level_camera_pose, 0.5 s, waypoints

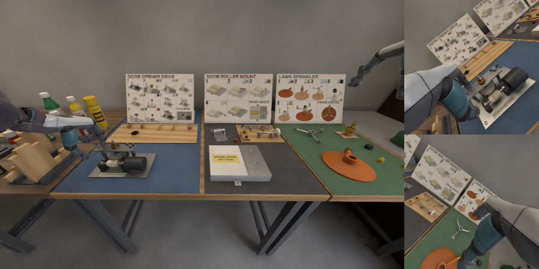R 587 127 466, 0 100 0, -8 0 100, 119, tips 21 -14 152, 30 130 154, 6 130 155. L -401 325 379, 1 100 6, -23 6 -97, 32, tips 22 -24 153, 21 -99 155, 8 -55 92. Base. Head -5 34. Camera 429, 0 57 82, 100 0 0
R647532366500600500492500600119t500500500i500500500m500500500 L400581345501600506477506403032t500500500i500500500m500500500 B500500500 E500500

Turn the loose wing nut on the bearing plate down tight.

R647531366500600500492500600119 L400581343501600505476505403017i506541490 E499500
